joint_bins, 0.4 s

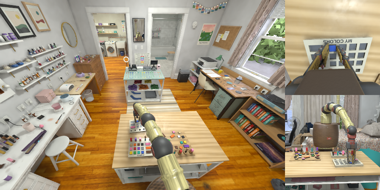R joints -2 81 8 33 0 57 9, 847 35 40, -1 0 -100, -12 -99 0, 34. Torso joints 387. Base. Camera 64 170 1092, 76 -20 -61, -25 -97 0

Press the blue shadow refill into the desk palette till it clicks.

129 118 132 136 128 126 127 64 128 128 128 128
